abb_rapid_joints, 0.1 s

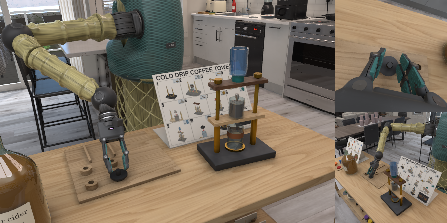R joints 107 80 51 107 49 44 64, 738 -600 60, 59 -16 -79, -27 -96 0, 40. Torso joints 590. Camera 1494 -893 571, -77 51 -38, 56 82 -5
MoveAbsJ [106.8,80.0,50.7,107.1,49.0,43.7,64.0], vmax, fine, tool0;
g_MoveTo 39.5;
Set_torso [589.7];

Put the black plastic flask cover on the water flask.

MoveAbsJ [106.5,79.6,50.6,106.6,48.7,43.2,64.5], vmax, fine, tool0;
